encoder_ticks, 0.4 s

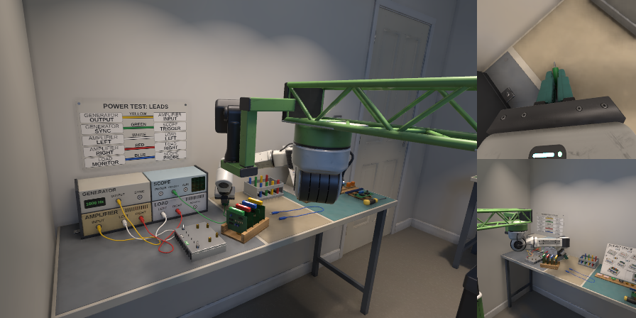R joints 44 88 -104 87 -133 71 89, 957 -85 18, 54 -35 -77, -55 -84 0, 11. Torso joints 336. Base. Camera -114 539 548, 82 -53 -24, -54 -84 4
2544,3050,863,3041,538,2856,3066,11,336,0,0,2048

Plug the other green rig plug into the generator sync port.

2547,3064,874,3051,552,2866,3060,0,336,0,0,2048
